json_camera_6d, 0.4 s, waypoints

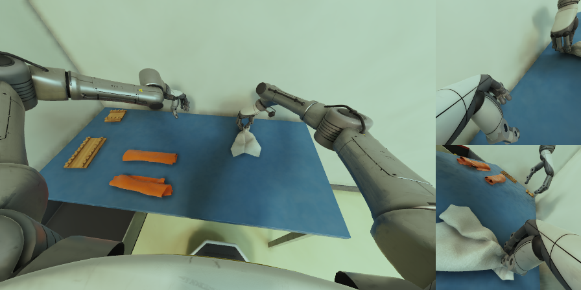R 151 -100 838, -1 64 77, -99 -9 7, 1, tips 18 44 133, 25 61 135, 7 62 135, -11 59 132. L -191 -173 764, -1 65 76, -46 67 -58, 60, tips 12 -13 134, 25 -89 136, 6 -89 135, -12 -89 131. Base. Head 6 50. Camera 740, 0 -64 -77
{"right": {"position": [0.151, -0.100, 0.838], "rotation": [-0.118, 0.765, -0.634, -0.993, -0.094, 0.071], "gripper": 0.001, "thumb": [0.018, 0.044, 0.133], "index": [0.025, 0.061, 0.135], "middle": [0.007, 0.062, 0.135], "ring": [-0.011, 0.059, 0.132]}, "left": {"position": [-0.191, -0.173, 0.764], "rotation": [0.886, 0.357, -0.296, -0.464, 0.670, -0.580], "gripper": 0.060, "thumb": [0.012, -0.013, 0.134], "index": [0.025, -0.089, 0.136], "middle": [0.006, -0.089, 0.135], "ring": [-0.012, -0.089, 0.131]}, "base": [0.000, 0.000, 0.000], "head": [0.106, 0.874]}

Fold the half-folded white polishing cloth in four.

{"right": {"position": [0.151, -0.100, 0.838], "rotation": [-0.118, 0.766, -0.632, -0.993, -0.094, 0.071], "gripper": 0.021, "thumb": [0.015, 0.031, 0.134], "index": [0.025, 0.069, 0.135], "middle": [0.007, 0.069, 0.135], "ring": [-0.011, 0.069, 0.132]}, "left": {"position": [-0.190, -0.172, 0.764], "rotation": [0.886, 0.358, -0.295, -0.464, 0.670, -0.580], "gripper": 0.060, "thumb": [0.012, -0.013, 0.134], "index": [0.025, -0.089, 0.136], "middle": [0.006, -0.089, 0.135], "ring": [-0.012, -0.090, 0.131]}, "base": [0.000, 0.000, 0.000], "head": [0.107, 0.874]}
